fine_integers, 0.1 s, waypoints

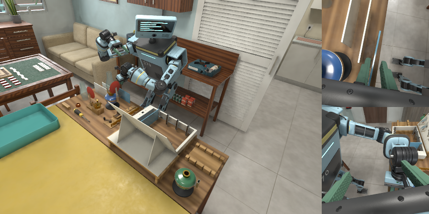R 388 -68 409, -20 82 -54, 95 29 9, 110. L 458 -53 152, -2 -45 -89, -100 4 0, 22. Base. Camera 1348 1047 942, -65 -47 -59, -62 78 7
38792,-6823,40915,-13020,-18524,-8172,11000,45753,-5349,15196,19183,-19931,4560,2184,0,0,0

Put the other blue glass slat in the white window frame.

38724,-6828,40985,-13017,-18520,-8180,11000,45720,-5186,13372,19332,-19868,4616,2184,-38,-54,-4
